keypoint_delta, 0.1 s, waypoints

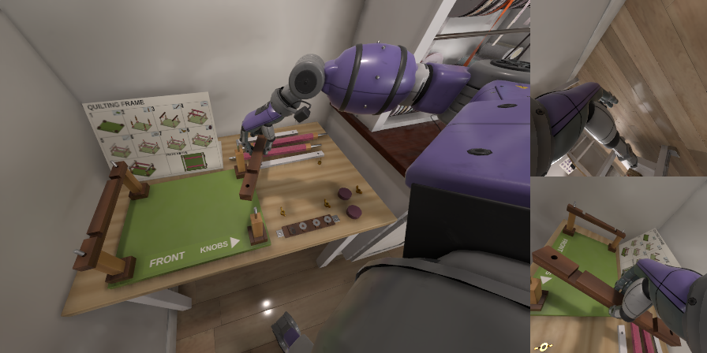R -20 335 383, 0 100 0, -99 0 16, 22, tips 15 27 124, 24 64 125, 6 64 126, -10 43 56. L -10 840 -448, 92 40 -7, 33 -64 69, 96, tips 15 12 123, 21 -106 124, 4 -106 125, -13 -107 122. Base. Head -40 50. Camera 1323, 0 76 65, 100 0 0

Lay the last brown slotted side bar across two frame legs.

R469472471487501509515501491t502525491i498488496m500487495r500500500 L501499500500500499500500499 B500500500 E505500
